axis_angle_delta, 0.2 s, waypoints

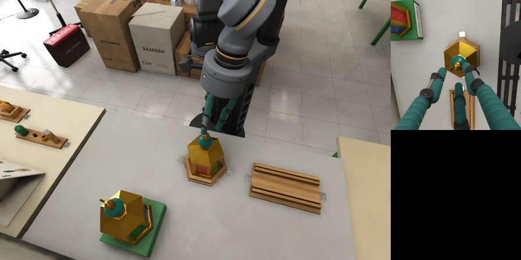R 433 317 261, 19 -5 -98, -33 -94 -1, 37. Base. Camera 681 537 718, -37 -42 -83, -73 69 -2

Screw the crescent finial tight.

position: 0.6 -0.2 0.0; rotation: 0.24 0.87 0.42 8.3
